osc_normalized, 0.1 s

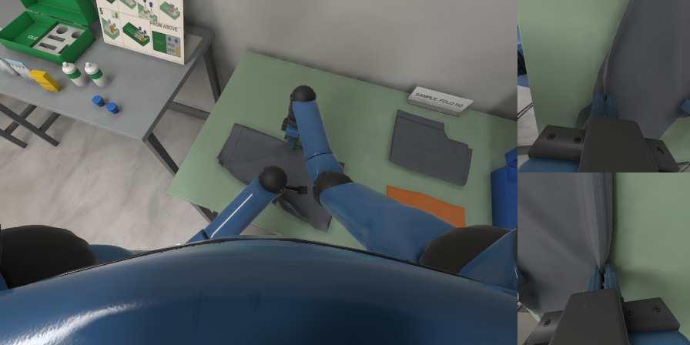R 558 -124 30, -18 6 -98, 92 -33 -19, 9. L 362 -52 31, 18 -7 -98, 92 -33 19, 4. Base. Head 0 66. Camera 91 0 814, 41 0 -91, 0 -100 0

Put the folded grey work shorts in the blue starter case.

[-0.003, 0.001, 0.075, 0.000, 0.000, 0.000, 0.89, 0.003, 0.003, 0.071, 0.000, 0.000, 0.000, 1.00, 0.000, 0.000, 0.000, 0.000, 0.000]
